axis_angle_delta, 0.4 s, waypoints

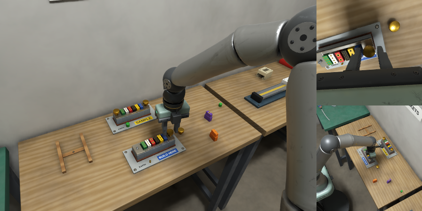R 515 -12 76, 0 0 -100, -20 -98 0, 35. Camera 83 303 632, 66 -40 -64, -49 -87 3

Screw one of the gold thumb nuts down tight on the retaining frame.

position: 0.0 0.0 0.0; gripper: 0.0
